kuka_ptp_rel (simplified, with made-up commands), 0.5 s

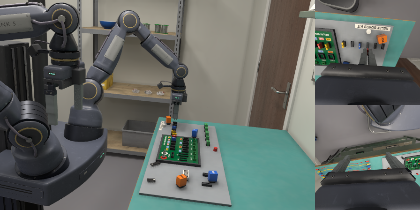R joints -35 -26 -11 115 -23 99 24, 219 -260 282, 0 0 -100, 0 100 0, 110. L joints 18 20 -10 101 -19 52 -11, 405 415 72, 0 0 -100, -10 100 0, 4. Torso joints 500. Base. Camera 571 -862 526, -19 93 -30, 97 22 7

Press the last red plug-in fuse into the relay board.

L: PTP_REL {A1 -15.07, A2 1.57, A3 2.59, A4 6.69, A5 -3.89, A6 -1.63, A7 21.22}
L: GRIP(0.1)
